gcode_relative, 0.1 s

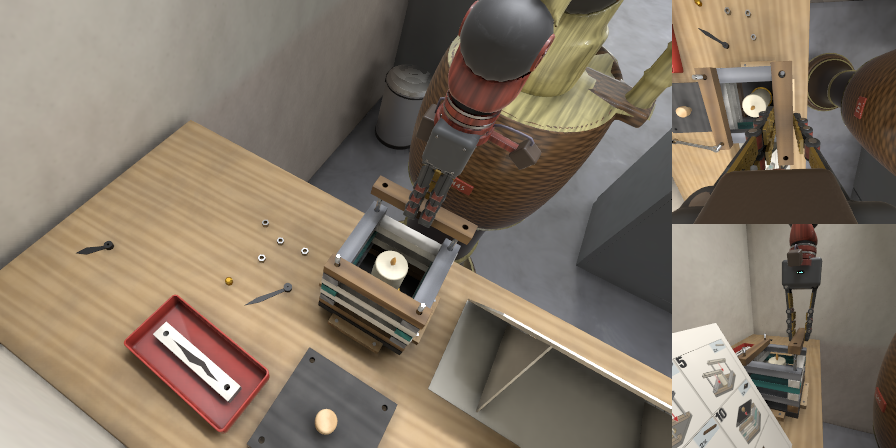R 417 -7 216, 0 -1 -100, -100 -10 0, 27. Base. Camera 813 66 695, -48 -27 -83, -60 80 8

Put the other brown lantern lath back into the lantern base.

G91 G1 X0.0 Y0.0 Z-1.0 A0.0 B0.0 C0.0 S0.0
